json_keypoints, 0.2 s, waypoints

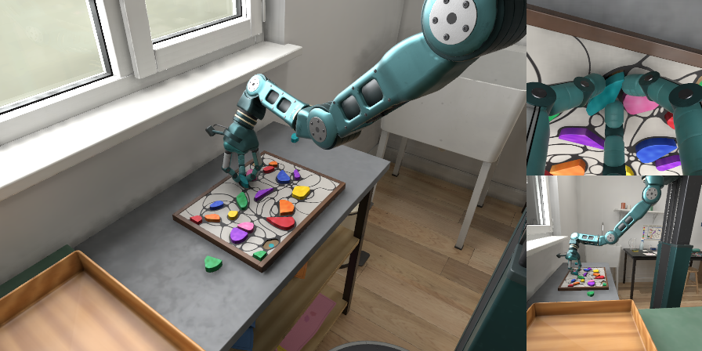R 563 -90 820, -1 0 -100, -28 -96 0, 19, tips 0 -18 153, 15 8 152, -15 9 152. Base. Camera -17 576 1447, 49 -65 -58, -80 -60 -1
{"arm": {"points": [563.8, -90.7, 939.8, 568.5, -71.9, 819.8, 557.7, -109.0, 819.8], "thumb": [0.0, -18.2, 152.5], "index": [14.6, 8.4, 151.8], "middle": [-15.3, 8.9, 152.3]}, "base": [0.0, 0.0, 0.000]}

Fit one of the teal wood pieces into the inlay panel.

{"arm": {"points": [563.7, -90.7, 935.7, 566.5, -79.1, 815.7, 559.8, -101.8, 815.7], "thumb": [0.0, -13.2, 150.5], "index": [14.7, 6.5, 150.9], "middle": [-12.5, 5.0, 151.0]}}
